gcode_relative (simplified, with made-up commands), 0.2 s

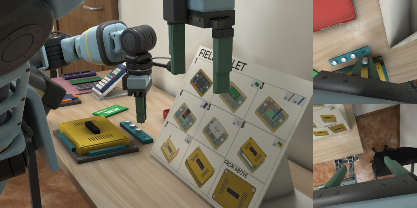R 365 -404 1101, -1 -1 -100, 0 -100 1, 110. L 524 187 832, -1 0 -100, -55 -83 0, 16. Base. Camera 21 -1011 1283, 40 87 -31, 90 -43 -3

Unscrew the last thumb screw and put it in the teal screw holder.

T2 G91 G1 X6.0 Y2.0 Z-6.7 A-0.1 B0.1 C-20.0 S9.4
